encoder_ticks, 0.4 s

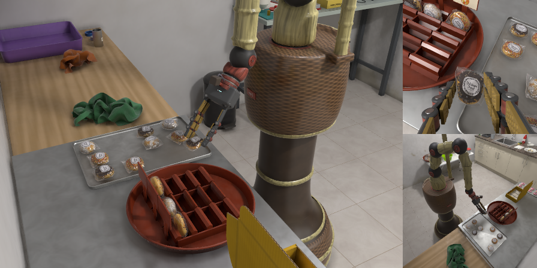R joints -29 18 46 111 12 -39 166, 535 241 93, 65 22 -73, 46 -87 15, 46. Torso joints 343. Base. Camera 980 1226 778, -36 -77 -53, -90 43 -1
1717,2255,2574,3308,2180,1606,3934,46,343,0,0,2048

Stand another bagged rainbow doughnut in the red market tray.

1699,2274,2553,3293,2205,1622,3744,45,343,0,0,2048
